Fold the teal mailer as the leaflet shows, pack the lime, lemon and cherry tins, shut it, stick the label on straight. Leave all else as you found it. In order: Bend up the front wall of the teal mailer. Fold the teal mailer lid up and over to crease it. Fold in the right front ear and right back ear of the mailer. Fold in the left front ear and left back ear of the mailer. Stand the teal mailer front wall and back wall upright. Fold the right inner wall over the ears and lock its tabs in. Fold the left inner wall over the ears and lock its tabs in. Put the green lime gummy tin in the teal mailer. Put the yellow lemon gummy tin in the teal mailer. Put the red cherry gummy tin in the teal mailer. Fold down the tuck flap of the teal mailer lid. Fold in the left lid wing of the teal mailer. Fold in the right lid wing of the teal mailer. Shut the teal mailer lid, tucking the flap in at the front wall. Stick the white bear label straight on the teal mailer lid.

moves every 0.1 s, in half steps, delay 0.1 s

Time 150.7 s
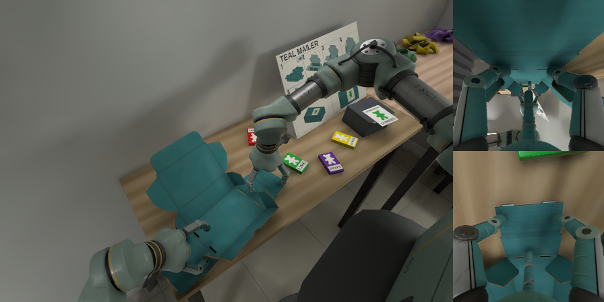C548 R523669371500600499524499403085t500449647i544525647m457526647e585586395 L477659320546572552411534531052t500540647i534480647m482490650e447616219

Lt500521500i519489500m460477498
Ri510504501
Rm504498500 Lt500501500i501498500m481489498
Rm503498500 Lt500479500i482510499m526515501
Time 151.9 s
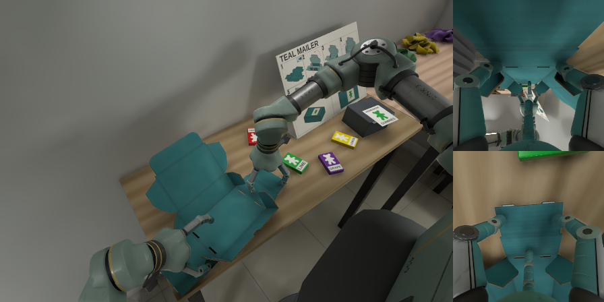C548 R523669371500600499524499403084t500449647i544525646m458526646e586586395 L477659320546572552411534531090t500554647i546474647m454474649e447616219

Lt500513499i511493499m517510500
Rm499498501 Lm468481497
Lm461477498
Lt500501500i501498500m475485497
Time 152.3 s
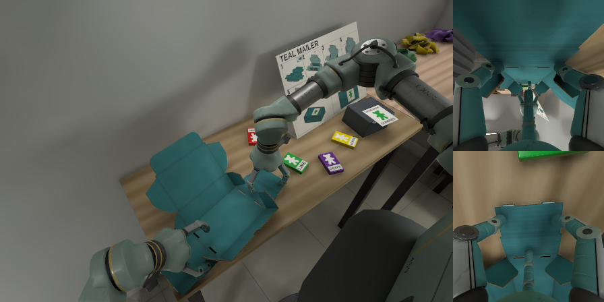C548 R523669371500600499524499403084t500449647i544525646m458525646e586586395 L477659320546572552411534531087t500558647i550472647m466480650e447616219

Rm499498501 Lt500479500i482510500m524514501
Rm498498501 Lm545526498
hold
Lt500517500i514491500m490495500
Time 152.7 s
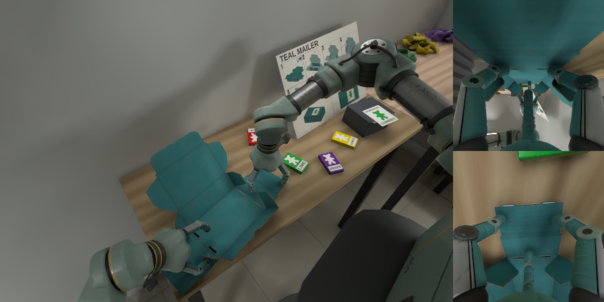C548 R523669371500600499524499403084t500449647i544525646m457525646e586586395 L477659320546572552411534531054t500542647i536479647m483490650e447616219

Rm497498501 Lt500521500m459476498
Ri511505501 L510496507493502507500t500517499
L518494516478502518500t500504499i505497499m478487496
L530494529467502529500t500498499i499500499m494497497
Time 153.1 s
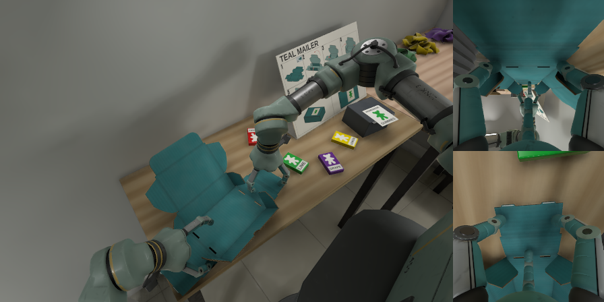C548 R523669371500600499524499403084t500449647i544525646m457525646e586586395 L477659320545573550411534531101t500561647i551471647m453473648e447616219

Rm496499501 L538498541459500536500t500494500i499500500m499500499
L544504549458500540500t500490500i492504500m507504500
L548510554456498541500t500487500i485507500m512507500
Ri512505501m495499501 L547518552461500537500t500489500i487506500
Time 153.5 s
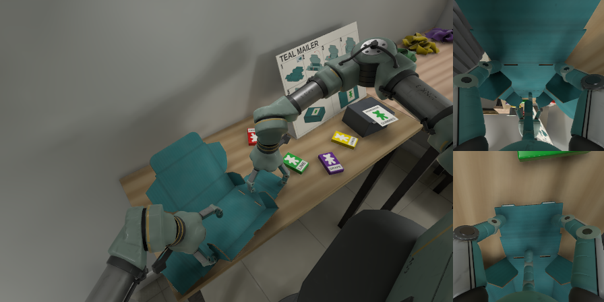C548 R523669371500600499524499403084t500449647i544525646m457525646e586586395 L482660325531589533406524525094t500555646i550473647m454473647e445609235

L541524547466500534500t500496500
L532526533475500526500t500503500i498498500m499500500
Rm495499501 L522528523482500519500t500505500i502496500m496498500
L515522513488500511500t500505500i504495500m494497500
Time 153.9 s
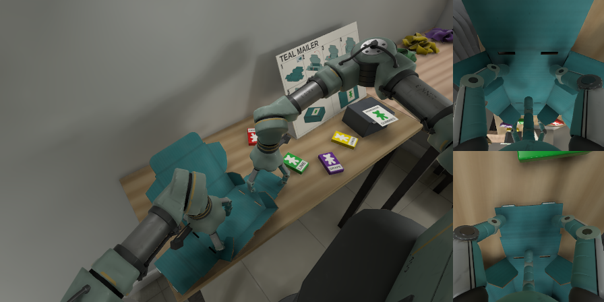C548 R524669372500600499524499403085t500449647i543526646m457525646e586586395 L487664331515597517403511522077t500548646i540479647m461477647e447603257

Rm495499501 Lt500505500i505496500m495497500
Ri513505501m494499501 L504504504497500503500i504496500m496497500
L503500503t500504500i504496500m497498500
Li504496500m497498500
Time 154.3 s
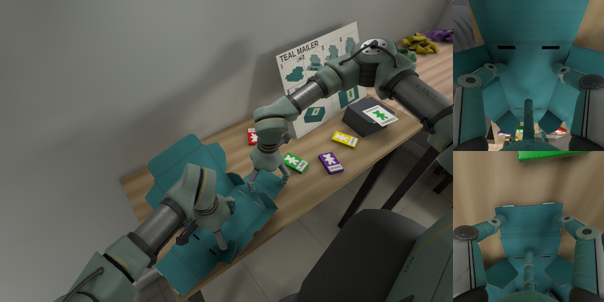C548 R524669371500600499524499403084t500449647i543526646m457525646e586586395 L488666332512598513403509522086t500552646i543476647m455474647e449603262

Ri514505501
Li504497500
hold
Rm493499501 L501492501
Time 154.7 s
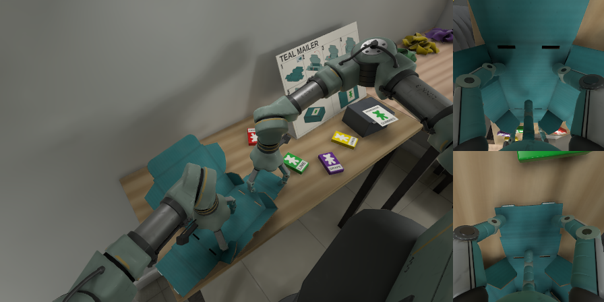C548 R524669371500600499524499403084t500449647i543526646m457525646e586586395 L488666332512598513403509522090t500553646i545475646m453473647e449603263

Ri515504501 L501480501t500503500
L499460499
L497440494
L490422490503500497500t500504500
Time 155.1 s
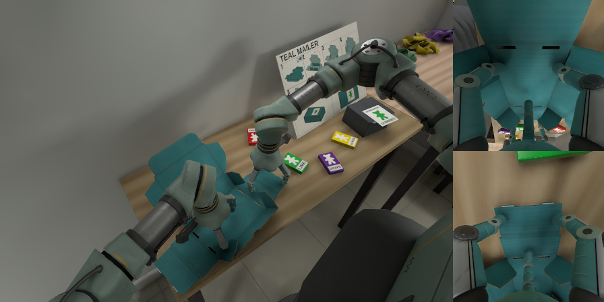C548 R524669371500600499524499403086t500449647i546526647m456525647e586586395 L489664332512598513403509522091t500552646i546474646m453473647e449601263

L486414483506500495500
Ri509502501m494500501 L477424472507500493500
Ri507502501 L471442467510500493500
Ri505501501 L477464472i503497500
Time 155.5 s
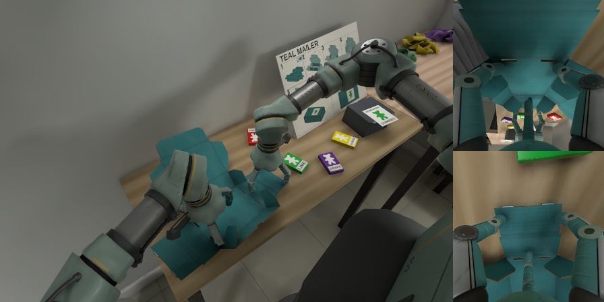C548 R524669372500600499524499403090t500449647i551528647m455525647e586586395 L486651329514598516403511522091t500553647i546475647m453473647e447595258

Ri503500501
Ri501500501 Lt500501500i502498500m498499500
Ri499500501
Ri498499501
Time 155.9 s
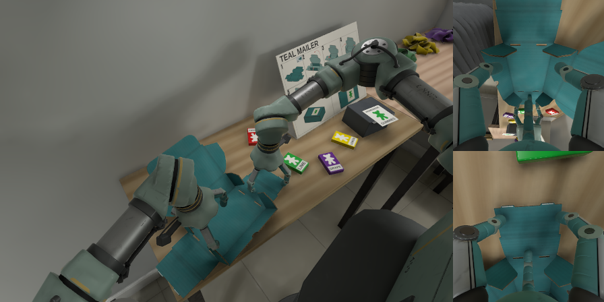C548 R524669371500600499524499403090t500450647i551528647m455525647e586586395 L484648327516597518403512522096t500556647i549472647m452472647e446594252

Ri497499501
R500498500500500500500i496498501m496501501
Rt500499500i495498501
R500498500i494497500
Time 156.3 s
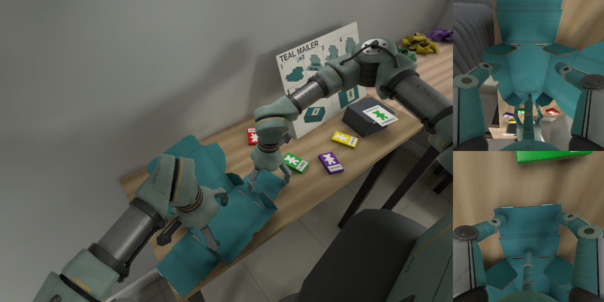C548 R524669372501600498524498403090t500450647i550527647m454525647e586586395 L484648327516597518403512522098t500557647i549471647m451472647e446594252

Ri494498499
Ri495498499m498501500
R503500497m499500500
R503508497503500500500i500501500 L502496496
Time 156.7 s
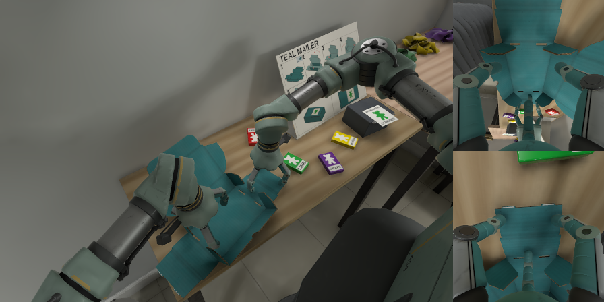C548 R524669372500600498524498403087t500449647i544525647m453526647e586586395 L484648327516597518403512522098t500557647i549471647m451472647e446594252

R503516497504502502500i501501500m500500499 L500498494
R504518499 L502498493
R504518499m501500500
R504518499503500500500t500501500
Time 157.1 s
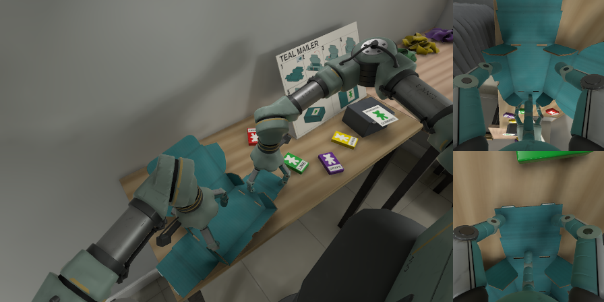C548 R524669372500600499524500403087t500449647i544525646m454526646e586586395 L484648326516597518403512522098t500557647i549471647m451472647e445594252

Rm502500501
hold
Ri500502502
Rm502499501
Rm503499501
Ri500502502 L500498500501500499500t500502500i502499500m498499500
L496500498510500490500t500511500i509495500m491495500
Rm503499501 L490504493520500481500t500517500i516491500m484491500
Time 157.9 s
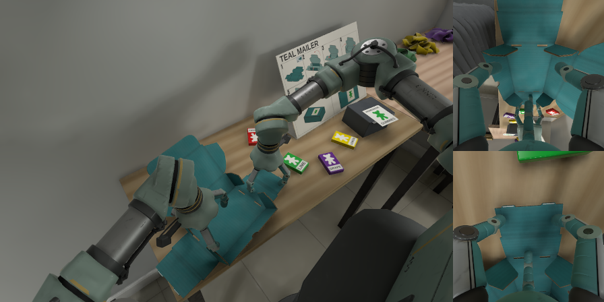C548 R524669372500600500524500403087t500449647i545525646m454526646e586586395 L484648326516597518403512522098t500557647i549471647m451472647e445594251

Rm504499501 L482516484531500471500t500523499i521488499m479488498
L475526474535502467500t500523495i522487493m477487493
Ri500503502m504499501 L473538471538500464500t500524489i522487487m477487487
Rm504499502 L477546472538500464500t500526482i523487483m476486483
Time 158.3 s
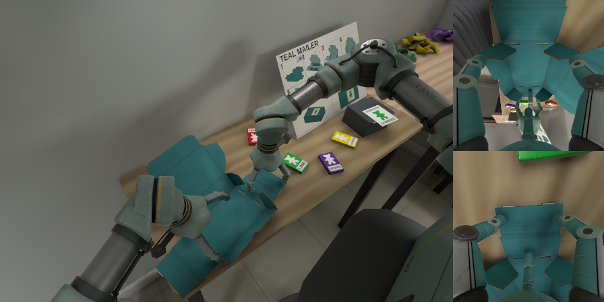C548 R524669372500600500524500403087t500449647i545525646m455526646e586586395 L482650325528591530405521524142t500583645i572458645m428459645e444601240

Rm504499502 L485544481539500466500t500517487
Ri499503502 L492536488539500466500t500510491
Rm504499501 L495528494539500466500
Ri498504502 L497522497538498464500
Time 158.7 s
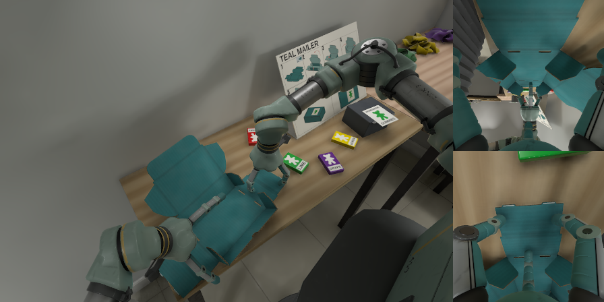C548 R523669372500600499524500403086t500449647i545525647m455526647e586586395 L479656321544576547411533531142t500608629i593447631m405445629e446614224

L504518504535498467500
L512510513532498470500
L523504525526500478500
R508520500m505498500 L529502533517500486500
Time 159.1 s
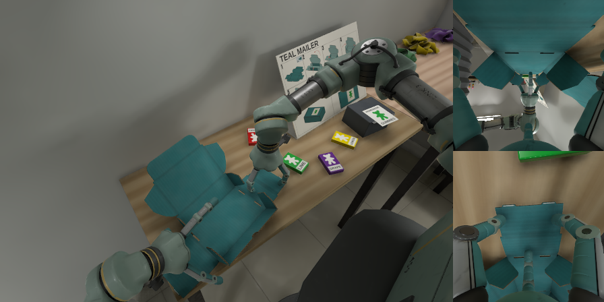C548 R523669372500600499524500403086t500449647i545525647m455526647e586586395 L479659322555559559416541537142t500609627i593446631m404445628e450623216

Ri497504501 L532500533
L529498531
Ri497505501 L522498520
hold
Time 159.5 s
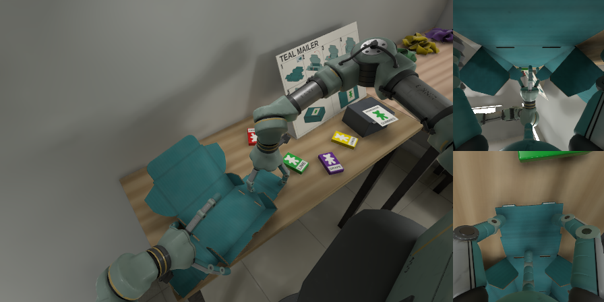C548 R523669372500600499524499403086t500449647i545525647m455526647e586586395 L484659327559548564420544541142t500609627i593446631m404445628e451628219

hold
Rm506498500
hold
Ri497505501
Lt500497502i497501502m503502502
R508518500500502503500 Lt500489509i490506508m511506508
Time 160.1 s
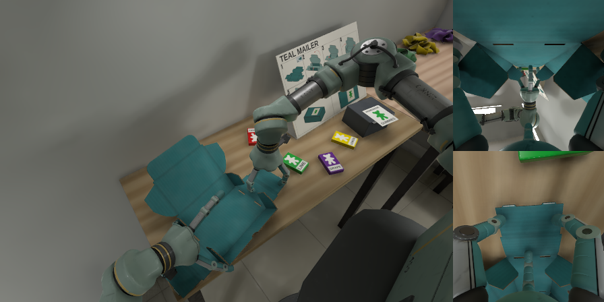C548 R523669372500600500524500403087t500449647i545525647m455526647e585586395 L485659328559548565420544541142t500609627i593446631m404445628e451629220

R508516500497502506500i496505501m507497500 L503500500499500501500t500488509i489506508m512507508
R508516500493502510500 L504500502497500503500t500502497i502499498m511506508
R508514500493500513500 L504498502496500504500t500507494m509505508
R508514500491500514500t500499500m498501500 L506498503494500505500m510506508
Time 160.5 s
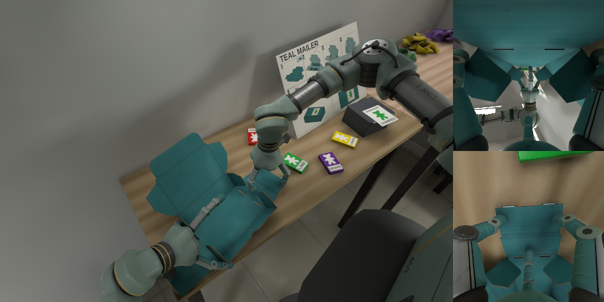C548 R524669372499600498524498403082t500450646i544525646m461524647e587586395 L485660328559549564419543540142t500604631i588449634m417452638e451629220

R507514499488500514500m496502500 L504496502i502499498m511506507
R506514500490502512500m495502500 L503498500494500505500m513507505
L500496500494500505500m511506503
L500496500493500507500m509506501
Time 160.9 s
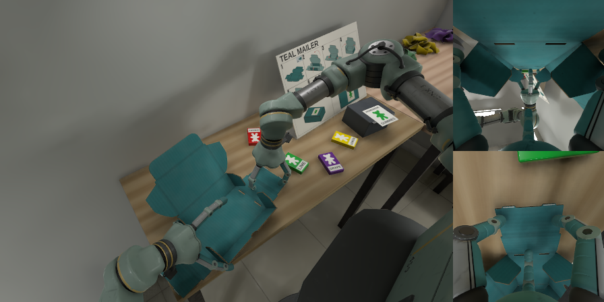C548 R524669372494600493525495403084t500450646i544526646m457525647e591588396 L485660328558553563418543539142t500608628i590448632m431460646e451627221

Rt500499501 L500496500493498507500i502499499m511506500
L500498497m510506500
Rt500498501 L499498496m510506499
Ri498504502 L497498494499500501500m510506500
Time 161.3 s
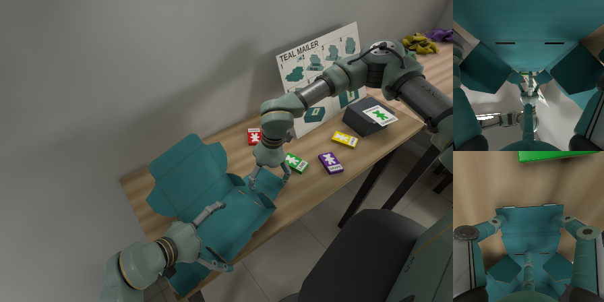C548 R524669372493599492524494403085t500450647i544526646m456525647e592588396 L485659328555556561417541537142t500608628i592447631m444467647e450625222

R504518496 L496498496t500499501i498501502m503502501
Lt500490507i485508510m515509500
Rt500497500 L499500499t500495504i495503503m504502500
Ri498503501 Lt500490508i492504505m502501499
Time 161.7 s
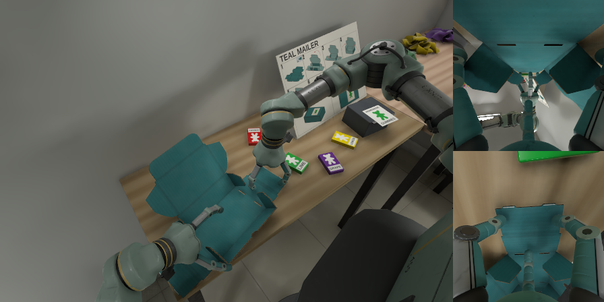C548 R524669372493599493524494403085t500450647i544526647m456525647e592588396 L484659327555557561417541537142t500603632i585451636m456475647e450625221

Lt500496503i491505505m506503499
R503514497 L503502500499500501500t500487507i477513511m522512496
R503510497i498504502 L504506502496500504500t500480508i466520511m533519490
R503504497 L503510503494500505500t500478508i467519509m529517489
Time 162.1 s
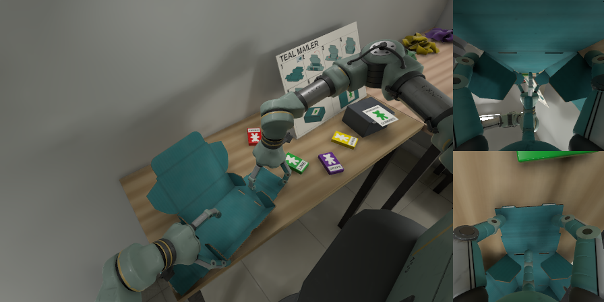C548 R524669372493599493524494403085t500449647i544525646m456525647e592588396 L484660327555557561417541537135t500596637i577455641m464479646e450625221

R503498497 L504512504493500507500t500476508i470519505m522513490
R503486497 Lt500460509i465524499m521512491
R504476496t500501500i499504501 Lt500460507i466527497
R504474499 L508500503i467532496m509506498
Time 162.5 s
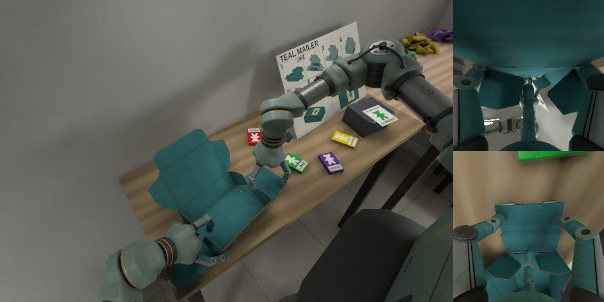C548 R524668372493599492524493403087t500447647i544528648m456525647e592588396 L484662327553561559415539536083t500579645i555458647m500500633e449624222

Ri498500500 Lt499466503i471539496m503502501
R503488497t500501500i500498499 Lt499470504i477542498m499499503
Ri501497499 Lt499475504i484540500m495497505
Ri501497499 Lt498481503i492537500m491495506
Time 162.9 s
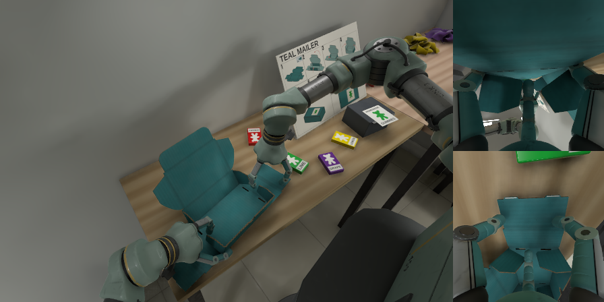C548 R524665372492599491524494403086t500449647i543528648m456525647e594587397 L485662328553561559415539535085t500575646i552453646m504502633e449624223

Ri501498499 Lt498485503i494532501m490494506
Lt498486504i493528502m491495505
Lt498485504i491524502
L504498496t498483504i488525502m499500500
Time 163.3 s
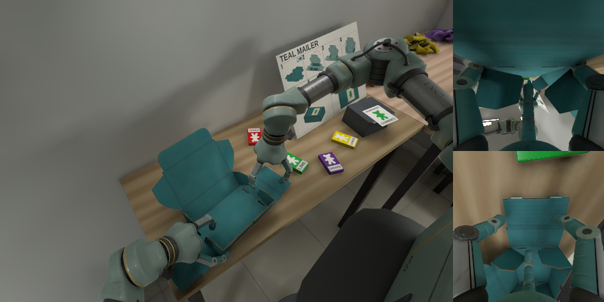C548 R524665372492599491524494403085t500449647i544525646m457526647e594586397 L484662328553561559415540535091t500580645i560459646m494496640e449624223

Rm499499500 L506496495t498477505i481529501m506503496
Lt498475505i479531501m508505495
Lt498475505i479532501
Rm498499500 Lt498475505i481531501m502501499
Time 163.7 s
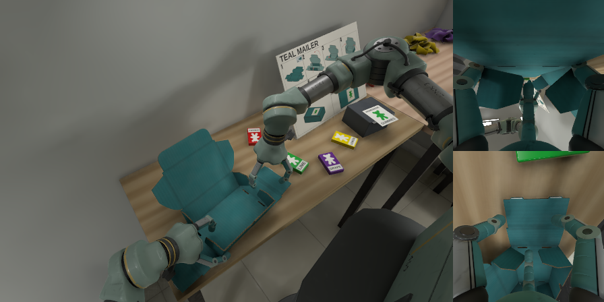C548 R524665372491599491524494403085t500449647i544525646m457526647e594586397 L485662327553561559415540535086t500580645i560460646m499499637e449624222

Lt497477505i483531501m499499501
Rm498498500 Lt497478505i485530501m497498502
Lt497479505i485529502m497498502
R504494502 Lt498488504i488515503m499499501
R508484506 Lt500498501i498503501m501501499
R512466510 Lt500501500i501500500m501501499
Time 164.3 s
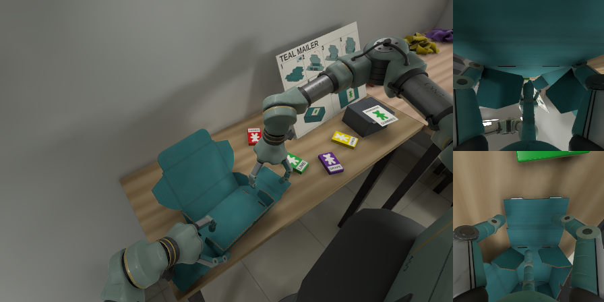C548 R524665372491599491524494403086t500449647i544525646m456526647e594586397 L485662327553561559415540535088t500580645i560460646m497498638e449624222

R512442510 L501494499t500501500i503499500m499500499
R511434506m500501500 L501490499t500502499i503499500m497498500
R507448502m501501500 Lt500502500i505499501m491494503
Lt500504500i513497498m472483508
